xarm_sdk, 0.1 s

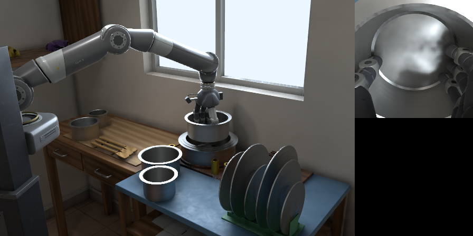R 496 -593 149, 0 -1 -100, 87 48 0, 121, tips 0 -72 179, 30 63 180, 0 73 179, -30 62 180. Base. Camera -953 -818 721, 91 23 -34, 23 -97 -4
arm.set_servo_cartesian([496.1, -592.7, 149.5, -179.8, 0.3, 119.0])
arm.set_gripper_position(676)
arm.move_thumb(0.0, -71.7, 179.3)
arm.move_index(30.3, 63.2, 179.7)
arm.move_middle(0.0, 72.6, 178.9)
arm.move_ring(-30.3, 62.2, 179.8)
base.move(0.0, 0.0, 0.0)

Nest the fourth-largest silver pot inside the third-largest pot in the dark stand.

arm.set_servo_cartesian([495.3, -591.8, 143.3, -180.2, 0.5, 119.0])
arm.set_gripper_position(850)
arm.move_thumb(0.0, -96.3, 170.0)
arm.move_index(30.3, 78.3, 176.1)
arm.move_middle(0.0, 87.9, 173.9)
arm.move_ring(-30.3, 77.5, 176.4)
base.move(0.1, 0.0, 0.0)
